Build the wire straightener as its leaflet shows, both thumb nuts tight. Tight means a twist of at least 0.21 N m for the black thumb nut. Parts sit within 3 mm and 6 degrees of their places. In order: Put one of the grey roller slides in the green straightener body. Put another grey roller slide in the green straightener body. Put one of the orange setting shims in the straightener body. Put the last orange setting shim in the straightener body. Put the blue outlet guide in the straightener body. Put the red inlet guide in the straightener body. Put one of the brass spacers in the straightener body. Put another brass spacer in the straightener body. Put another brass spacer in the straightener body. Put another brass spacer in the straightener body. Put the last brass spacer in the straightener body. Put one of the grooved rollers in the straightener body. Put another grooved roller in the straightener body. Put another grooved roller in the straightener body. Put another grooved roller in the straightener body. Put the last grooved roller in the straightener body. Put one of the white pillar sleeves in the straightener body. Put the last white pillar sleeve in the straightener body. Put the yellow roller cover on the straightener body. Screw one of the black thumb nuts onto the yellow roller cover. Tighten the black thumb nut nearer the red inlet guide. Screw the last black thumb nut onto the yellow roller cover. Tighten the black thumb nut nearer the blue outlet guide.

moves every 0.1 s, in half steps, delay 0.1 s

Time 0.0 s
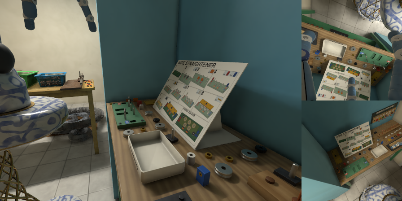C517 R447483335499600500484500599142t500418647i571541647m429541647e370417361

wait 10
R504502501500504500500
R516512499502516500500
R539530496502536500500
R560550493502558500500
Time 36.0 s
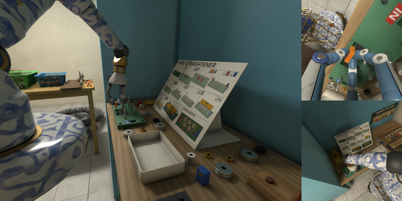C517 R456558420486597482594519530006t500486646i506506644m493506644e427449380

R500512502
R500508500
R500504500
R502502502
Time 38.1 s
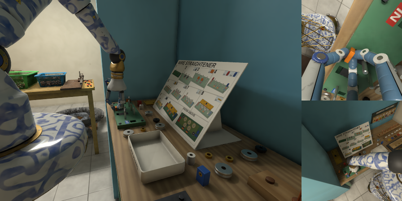C517 R456563420493600496595508531011t500484646i510508645m490508645e425444376

Rt500495500i510503502m490503502
Rt500498500i508503502m492503502
Ri508503502m493502502
Rt500501500
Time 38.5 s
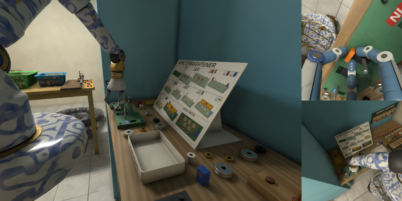C517 R456563420493600496595508531023t500480646i516509646m483509646e425444376

Ri506502502m495502502
hold
R500500500i505502502m496502502
R500476500502492502500i504502503e496488489
R502450502505482505500t500496500i507504502m494504501e500474474
R506432515511472506500i501501499m499502499
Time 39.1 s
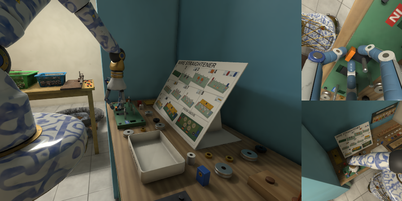C517 R456559421492600497593508536029t500481646i522511648m479511648e425441373

R513428530513464506500i499500498m501500499
R520444552515460506500i497499499
R526466569517456507500
R529486575519454507500
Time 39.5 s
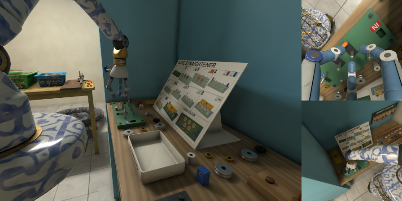C517 R459546430487599505579507561032t500477646i521512647m479512647e431440370

R530496578521456507500
R532500580523456506500
R530504580524456502500
R524516579522460501500
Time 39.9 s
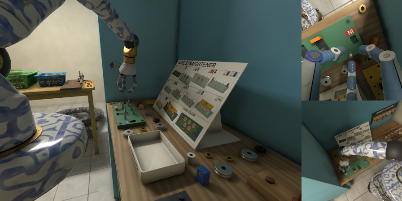C517 R466545447480597514553499585031t500477646i521511647m479512647e442449377

R519528574522464501500
R508538552518472501500
R496542528512482500500
R492526511508492499500
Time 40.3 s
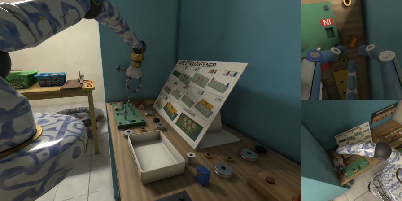C517 R468551461474594520530488594031t500477646i520511647m479512647e449461382

hold
hold
hold
R495518503500502500500
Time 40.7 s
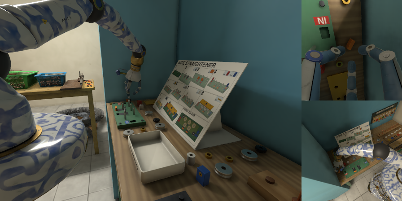C517 R468553462474594522528485595031t500477646i520511647m479512647e449461382

R491534507498506502500
R489540508
R489538506500502500500e492520515
R489532506
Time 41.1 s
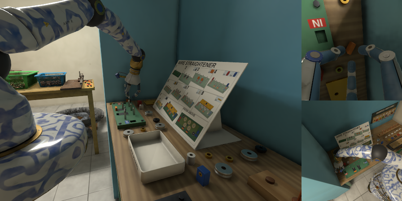C517 R466561463474594522531487594031t500477646i520511647m479512647e448465385

R491528507
hold
R500504500
hold
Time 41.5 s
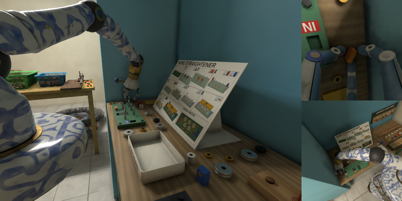C517 R464565464474594522531486594031t500477646i520511647m479512647e448468386

R500500500t500502500i497499500m503499500
Rt500504500i495497500m505498500
Rt500504500i495497500m505497500
Rt500504501i495497500m505497500
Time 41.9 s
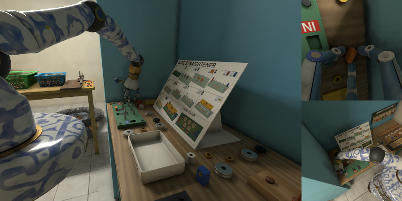C517 R464565464474594522531486594025t500479646i517510647m482510647e448468386

Rt500504501i495497500m505497500
Rt500505500i495497500m505497500
Rt500506500i495497500m505497500
Rt500501499i498499499m505497499
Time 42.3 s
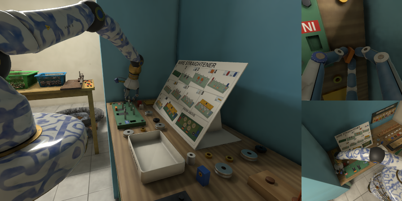C517 R464565464474594522531486594014t500484647i512507647m487508647e448468386

Rm506496499
Rm506496499
Rt500505498i497498498m502498498
Rt500510497i492495496m505496496
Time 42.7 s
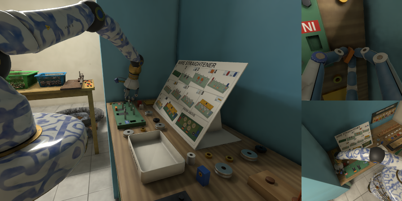C517 R464565464474594522531486594011t500483647i511507647m492505647e448468386

Rt500513495i487492493m509493493
Rt500513494i488491493m511491492
Ri492491495
Rm510491493
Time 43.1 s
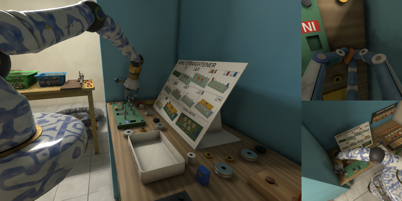C517 R464565464474594522531486594005t500485647i506506645m493506646e448468386

Rm509491493
hold
hold
R505478495498506502500
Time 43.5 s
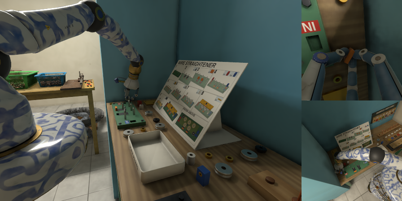C517 R464565464474594522531486594005t500485647i506506645m494506645e448468386

R512452488494512501500i493491495m508490494
R519432481490520502500
R518426474485524504500
R516428462484528501500i494490495
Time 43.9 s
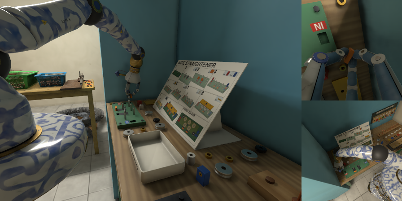C517 R468552460475595519544494589005t500485647i506505645m493505646e446461383

R509434445484532501500
R498454423481538503500
R490474405477542503500i490493493m511492493
R482488396476544500500
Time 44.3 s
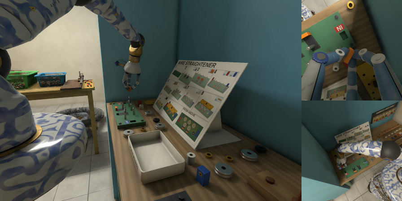C517 R468542444479597513568505573005t500485647i507505645m494505646e440446374

R478496391476546500500
R477500387476546500500e456450459
R477502385478546499500e456456457
R478512395480540497500
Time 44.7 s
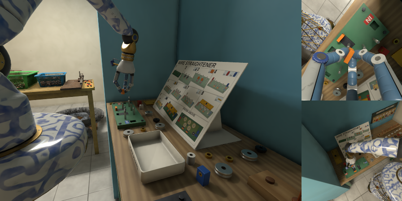C517 R464541419482598504589514544005t500485647i506505645m494505646e431435364

R481522412482532497500
R490536446486522498500
R495540477492514499500
R499528494
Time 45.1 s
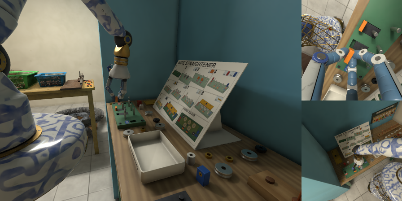C517 R461548406484599498595516525005t500485647i506505645m494505646e429433362

R500510498498502500500
R500500500
hold
R500496500
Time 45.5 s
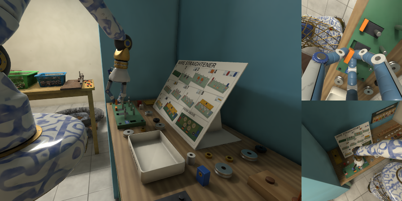C517 R461549406484599498596516524005t500485647i506505645m494505646e429433363

R506480503
R517466511
R542480527498494502500
R566502543497488504500
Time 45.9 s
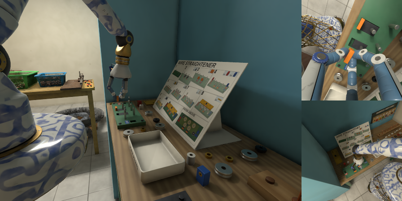C517 R466545409484599497595516526005t500485647i506505645m494505646e431434364

R579518551497482506500
R583522551497476506500
R583522553499474506500
R583524551499474506500
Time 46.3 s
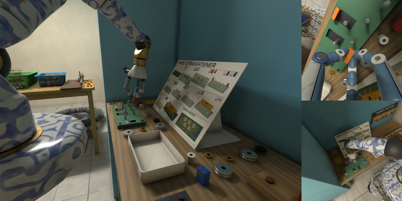C517 R483549421480598491589522541005t500485647i506505645m494505646e445450376

R570532543499478506500
R553542535501482504500
R531546521501488504500
R513546508502492502500i492492494m511492492
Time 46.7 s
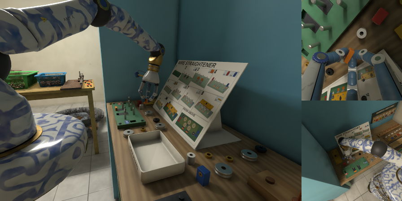C517 R495557428477596487581526552005t500485647i506505645m494505646e457468382

R504540503502494500500
R500532500
R500524498i490493493e495510507
R500516500
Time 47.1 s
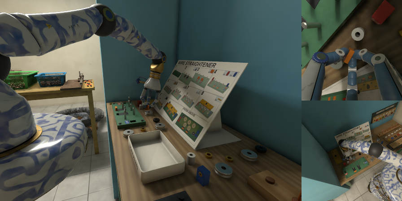C517 R496564429477596487579527555005t500485647i506505645m494505645e458472383

R498510502
R500508500t500509496i493494496m508494495
Rt500503499i498498499m503498499
Rt500499500i501501500m500501500
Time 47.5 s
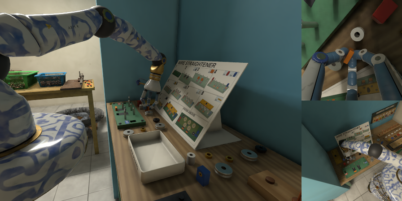C517 R496566428477597487580526555005t500484647i506505645m494505645e457473383

Rt500499500i501501500m499501500
Rt500499500i502501500m498501500
Rt500498500i502501500m498501500
Rt500495499i506503500m494503500
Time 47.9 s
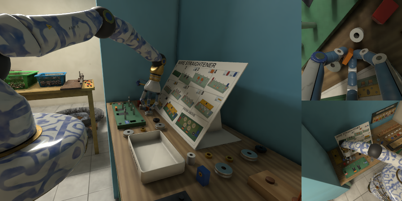C517 R496567429477597487580526555010t500482648i508507645m492507646e457473384

Rt500496499i507503501m492503500
Rt500499499i507502501
Rt500502500m495501501
Ri503501501
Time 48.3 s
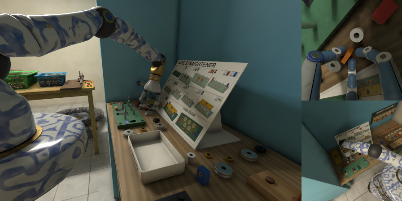C517 R496566429477597487580526555022t500479647i515509646m485509646e457473384

hold
hold
hold
R498482498505498493500t500496500i504502500m496502500
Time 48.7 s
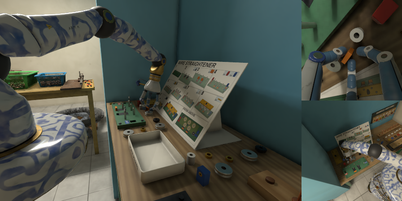C517 R496566429477597487580526555023t500480647i517510647m483509646e457473384

R498464498508496485500
R494450497512496478500m497502500
R494448497516494474500
R495454495514494478500
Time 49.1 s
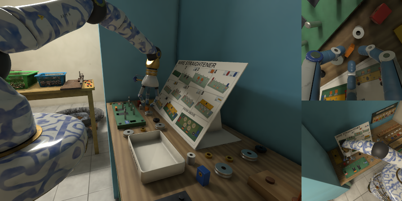C517 R495557428493600496580508559031t500477647i520512647m480511646e448457380

R495464495508496485500
R496480499503498492500
hold
R502498500
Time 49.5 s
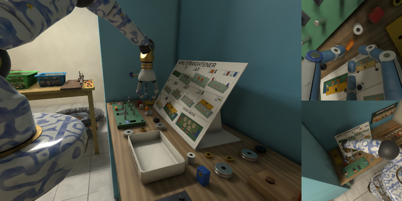C517 R495552428500600500579500561031t500476647i520512647m480512647e444451377

hold
hold
hold
R499518496500506500500
R499536494500512500500
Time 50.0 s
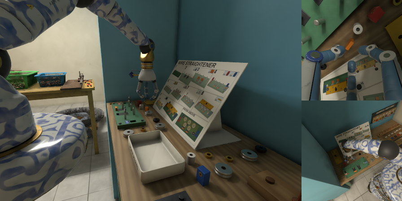C517 R495553428500600500580500560031t500476647i520512647m480512647e444452378

R499542494500510500500
R499540496500506500500
R498536498
R500530500
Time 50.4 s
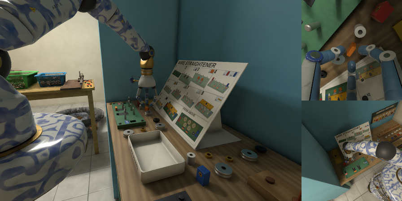C517 R495562427500600499584501555031t500476647i520512647m480512647e445455380

R500516500
R500504500
hold
Rt500506500i496498500m504498500
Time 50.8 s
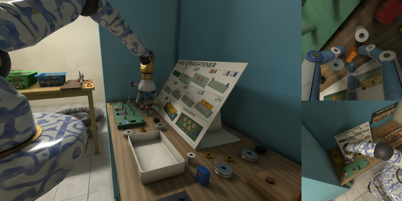C517 R495565427500600499583501555031t500476647i520512647m480512647e446456380

hold
Rt500506500i496498500m504498500
Rt500506500i496497500m504497500
Rt500506500i496497500m504497500
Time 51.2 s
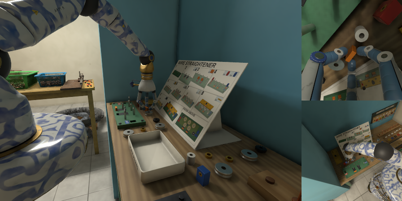C517 R495565427500600499583500555020t500484647i516509647m484509647e446456380

Rt500506500i496497500m504497500
Rt500502499i499500499m501500499
Rt500505497i494497497m506497497
Rt500509495i489493494m511494494
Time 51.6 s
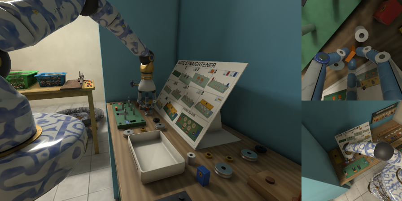C517 R495565427500600499583500555015t500486647i514509647m487508646e446456380

Rt500512494i486491492m513492493
Rm509492494
Rt500512494i493491495m504492497
Rt500510495i497494497m504494496
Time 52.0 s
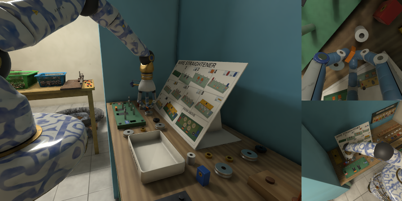C517 R495565427500600499583500555006t500487647i507507644m493507644e446456380

Rt500508496i498495498m502495498
hold
R500488500
R500466500
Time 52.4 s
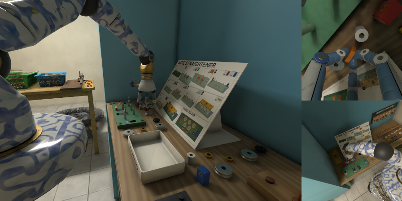C517 R495564427500600499583500555007t500487647i507508644m493508644e445456380

R494444497
R485428492
R471430481500502500500
R450444468500506502500t500510495i496494496m505494496e455446467
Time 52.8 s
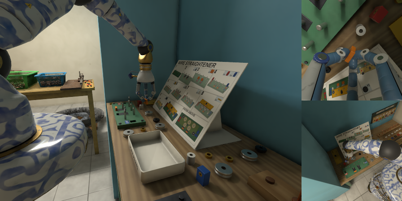C517 R491550425500600500584500555007t500487647i507508644m493508644e441447375

R428462456497512506500t500511495i494493496m506493496
R409482445497520508500t500511494m507493495
R402496440496524510500
R404500440496526512500
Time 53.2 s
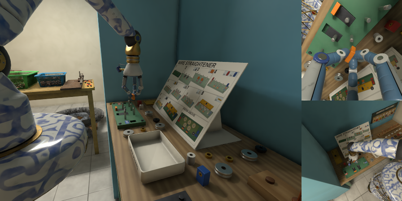C517 R473545414496600500590504543006t500487646i507507644m493508644e430435365

R422508453496522510500
R452520472497514508500
R478522486
R493512495498502502500t500509496i496494497m504494497
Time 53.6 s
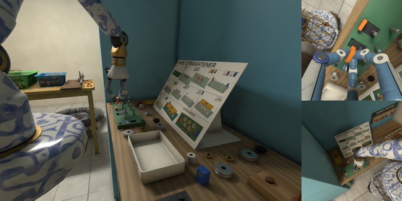C517 R461548406491600499594509533006t500487646i507507644m493508644e427432361

R498502498t500508497i498495498m502495498
hold
Rt500508496
R502508500501500504500
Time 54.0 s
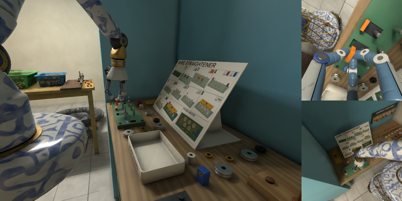C517 R461548406491600498594509532007t500487647i507507644m493508644e427432361

R504522501505500509500
R504532501508500513500
R502536498507500517500
R502534498507500517500t500509495i496495497m504494497
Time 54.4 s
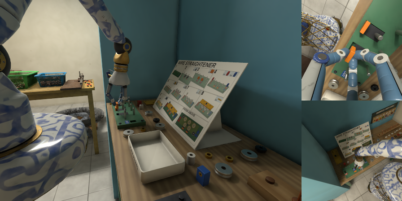C517 R461555406481598502593517533007t500487647i507507644m493508644e433435364

R502530498508502513500t500510495i495494496m505494496
R502522498505502509500t500509496i496495497m504494497
R502516500t500508496i498495498m503495498
R500510502
